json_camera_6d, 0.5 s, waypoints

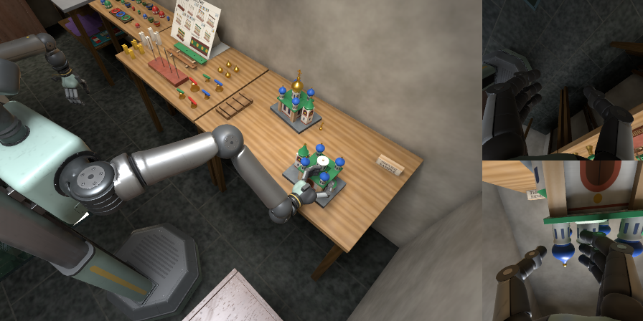R 317 66 1040, 78 -50 38, -63 -63 45, 52, tips 0 -35 145, 23 35 147, 0 34 146, -23 34 147. L -828 -335 1420, 6 57 82, 16 -81 56, 69, tips 0 44 145, 23 -43 146, 0 -42 147, -23 -43 147. Base. Camera 1865, -5 -56 -82
{"right": {"position": [0.317, 0.066, 1.040], "rotation": [-0.017, 0.592, 0.806, -0.629, -0.632, 0.452], "gripper": 0.052, "thumb": [0.000, -0.035, 0.145], "index": [0.023, 0.035, 0.147], "middle": [0.000, 0.034, 0.146], "ring": [-0.023, 0.034, 0.147]}, "left": {"position": [-0.828, -0.335, 1.420], "rotation": [-0.985, -0.101, 0.143, 0.164, -0.814, 0.557], "gripper": 0.069, "thumb": [0.000, 0.044, 0.145], "index": [0.023, -0.043, 0.146], "middle": [0.000, -0.042, 0.147], "ring": [-0.023, -0.043, 0.147]}, "base": [0.000, 0.000, 0.000]}

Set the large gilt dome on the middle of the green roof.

{"right": {"position": [0.306, 0.072, 1.034], "rotation": [-0.017, 0.592, 0.806, -0.629, -0.633, 0.452], "gripper": 0.059, "thumb": [0.000, -0.039, 0.145], "index": [0.023, 0.038, 0.147], "middle": [0.000, 0.038, 0.146], "ring": [-0.023, 0.038, 0.147]}, "left": {"position": [-0.802, -0.302, 1.387], "rotation": [-0.933, -0.227, 0.278, 0.348, -0.764, 0.544], "gripper": 0.069, "thumb": [0.000, 0.044, 0.145], "index": [0.023, -0.042, 0.146], "middle": [0.000, -0.043, 0.147], "ring": [-0.023, -0.043, 0.147]}, "base": [0.000, 0.000, 0.000]}
